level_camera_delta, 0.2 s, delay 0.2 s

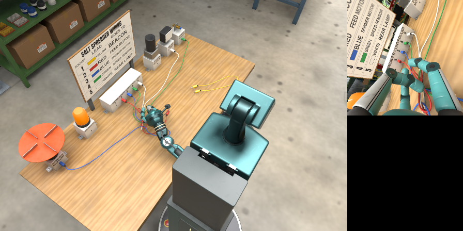R -144 1229 895, -45 29 84, 15 96 -24, 25, tips 0 30 107, 14 8 152, -14 8 152. Base. Camera 1320, 0 83 56, 100 0 0

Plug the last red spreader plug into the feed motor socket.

R552504472485543506499t500500500i500500500m500500500 B500500500
